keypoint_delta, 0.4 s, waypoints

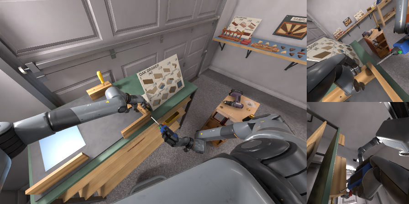R 78 599 278, -70 -8 71, -58 -51 -64, 36, tips 12 19 122, 26 69 125, 6 75 125, -14 64 121. L -85 537 419, 9 100 4, -76 9 -64, 30, tips 17 -24 123, 26 -70 125, 6 -70 125, -15 -70 121. Base. Camera 636, 0 75 67, 100 0 0

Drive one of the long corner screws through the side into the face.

R494499510491495490509510511t509545483i498474490m500483494r500496499 L500528502491498482498504488t500500500i500503500m500489505r500500500 B500500500
